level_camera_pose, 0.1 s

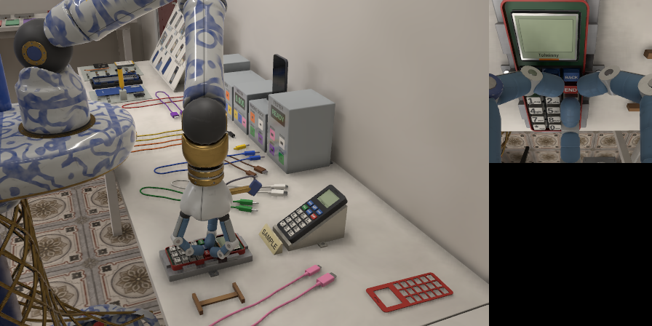R -65 539 715, -1 100 -2, -13 -2 -99, 14, tips 0 -15 132, 13 8 132, -13 7 133. Base. Camera 567, 0 45 89, 100 0 0
R484635429499600498487498401014t500500500i500500500m500500500 B500500500

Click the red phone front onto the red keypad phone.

R484635429499600498487498401018t500498500i501501500m498501500
